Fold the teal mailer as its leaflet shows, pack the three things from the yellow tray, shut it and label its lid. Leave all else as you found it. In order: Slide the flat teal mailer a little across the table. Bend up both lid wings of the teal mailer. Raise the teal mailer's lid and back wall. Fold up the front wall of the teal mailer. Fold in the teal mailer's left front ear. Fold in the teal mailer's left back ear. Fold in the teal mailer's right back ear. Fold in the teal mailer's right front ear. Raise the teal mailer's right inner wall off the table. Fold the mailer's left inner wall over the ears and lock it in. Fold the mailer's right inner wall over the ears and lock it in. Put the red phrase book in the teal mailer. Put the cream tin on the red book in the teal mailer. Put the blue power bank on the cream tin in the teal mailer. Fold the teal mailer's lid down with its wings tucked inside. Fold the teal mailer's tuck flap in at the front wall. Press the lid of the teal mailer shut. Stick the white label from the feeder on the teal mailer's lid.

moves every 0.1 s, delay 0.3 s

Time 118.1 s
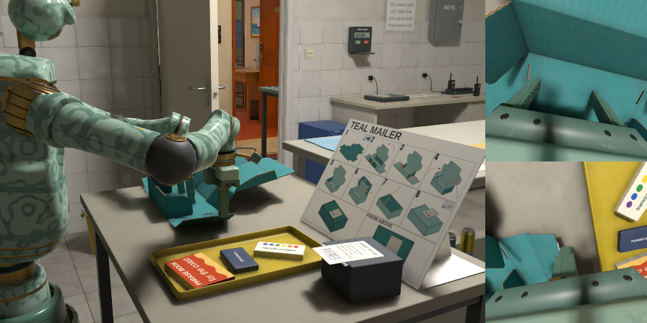C514 R488603542502600496537496407000e467551475 L458615608510599504539499408095e396571651

R495487512
R497492508
R499499502
R504510492
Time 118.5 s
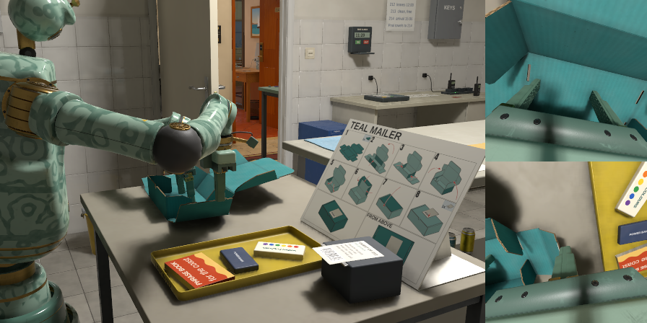C514 R485595547502600496537496407000e470547479 L458615608510599504539499408095e396571651

R507521484
R508526481
R507525482
R507518484
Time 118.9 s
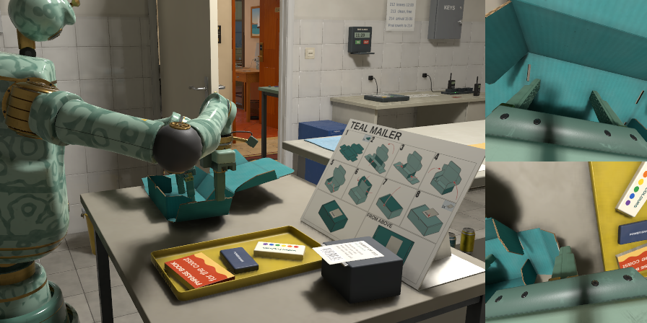C514 R487599544502600497538496407000e468549476 L458615608510599504539499408095e396571651

R507514484
R504521490
R502528497
R501521500
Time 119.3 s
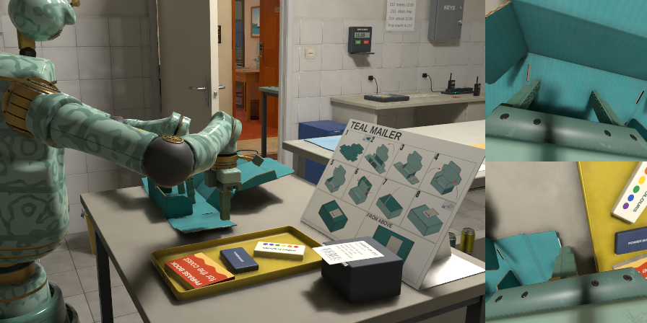C514 R490608537502600497538496407000e465553470 L458615608510599503539499408095e396571651

hold
hold
hold
R498500507
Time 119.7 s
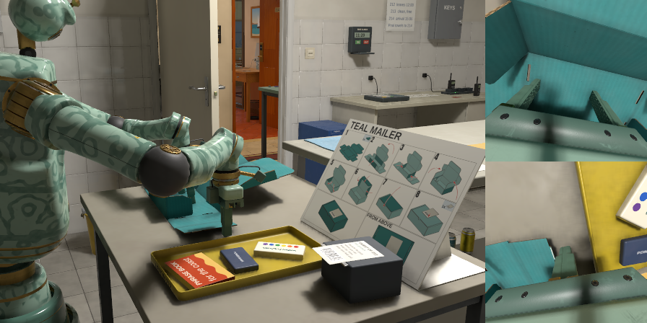C514 R490616536502600496538496408000e464557470 L458615608510599503539499408095e396571651

R496499512
R496491511
R497482507501499501500
R497477509503499501500
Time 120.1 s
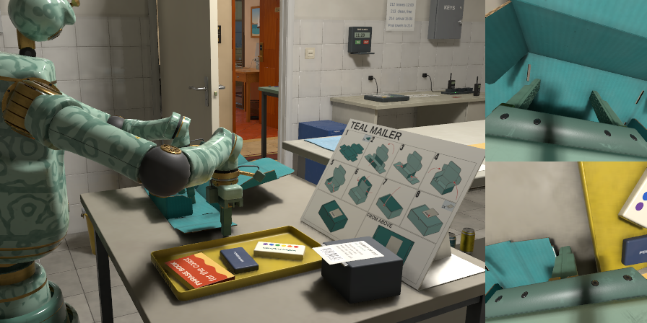C514 R489615538502600497538496407000e464557472 L458615608510599503539499408095e396571651

R496477510504500502500
R495478512505500502500
R495479514507500503515
R495480515510500504500
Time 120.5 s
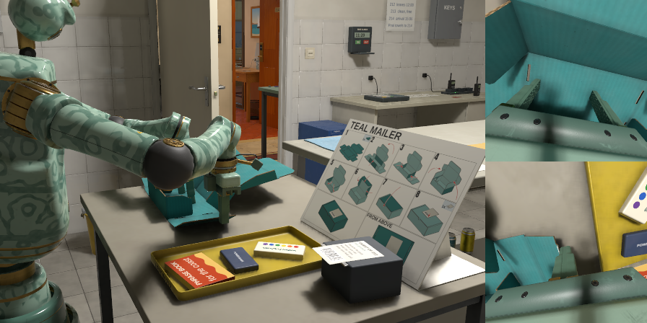C514 R488607541500600500538499408000e466553473 L458615608510599503539499408095e396571651

R495482515514500506520
R494488515518500508500
R494494515521500509518e489514484
R494498514524500510500
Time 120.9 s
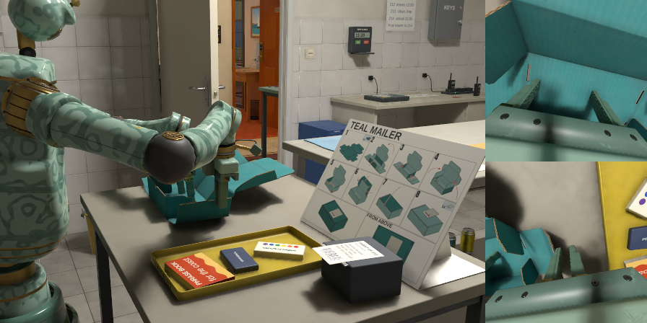C514 R486598547495599514538515409032e466551471 L458615608510599504539499408095e396571651

R495500514526500511516
R493503517527500511500
R492507520528500511503
R490508525526500511500
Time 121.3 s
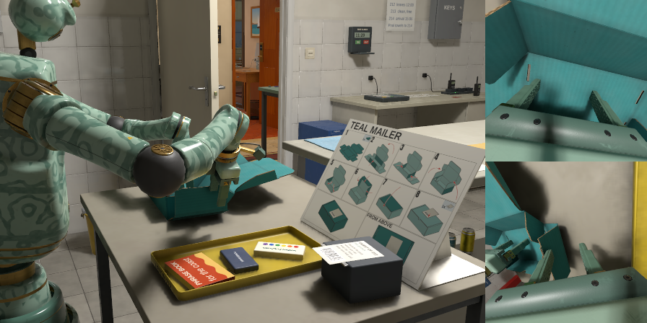C514 R483596553481587546533550420065e461557464 L458615608510599503539499408095e396571651

R489507529525500510496
R487505532524502509500
R487504531521503507500
R490502525512503503500
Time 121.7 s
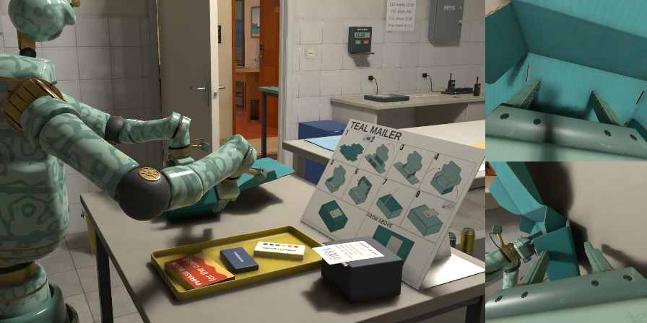C514 R479599563469559575523581446064e455568463 L458615608510599503539499408095e396571651

R493500518502502499500
R495499512496502497500
R497500507494502497497
R499500503496501498497
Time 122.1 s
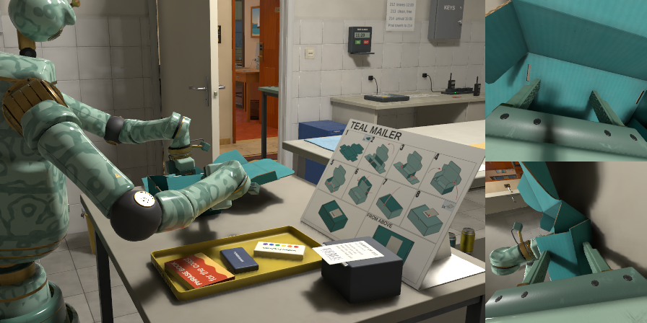C514 R475599573470542586516591462065e451577466 L458615608510599504539499408095e396571651

hold
hold
hold
hold
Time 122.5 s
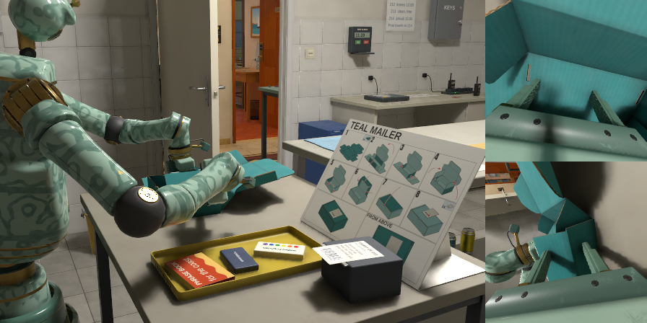C514 R474599575473547584518588457062e452575467 L458615608510599504539499408095e396571651

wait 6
R500500499500500500507
R505501489501498502500
R511501476501496503500
R515501465500496502500
R517501459498497501500
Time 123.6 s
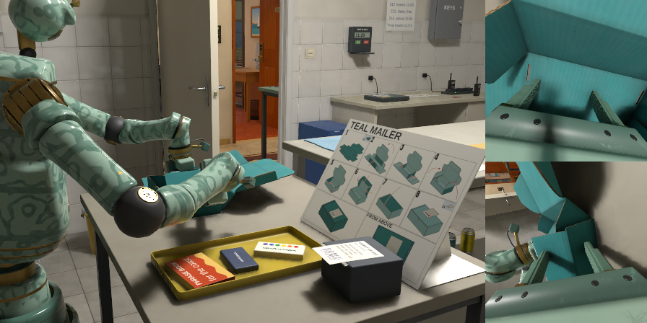C514 R475599573471546584518589457069e452575466 L458615608510599503539499408095e397571651

R519502456495498499500
R520502456492499497500
R518495459486500494500
R514484467479499492500
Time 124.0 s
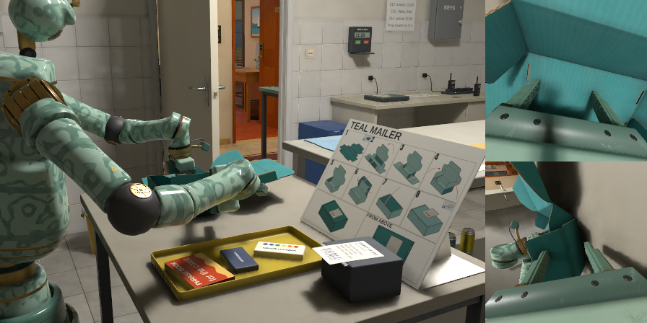C514 R482600556467548581518588456069e451570459 L458615608510599503539499408095e396571651

R506474491474496489500
R499470517472494487461
R494473539472491485500
R492481550474489486500
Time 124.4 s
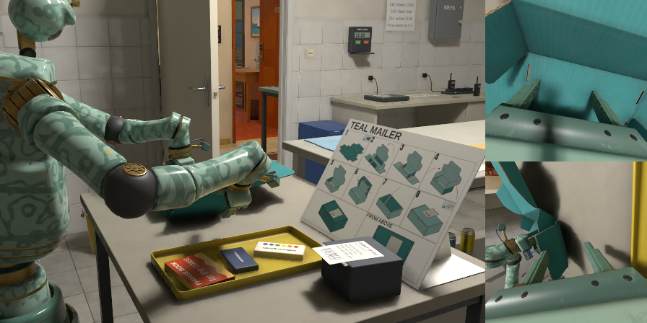C514 R487594544472572564529570434069e454558455 L458615608510599504539499408095e396572651

R497497551476488491500
R503513546479489496500
R506522535484491500500
R506522525488494502500
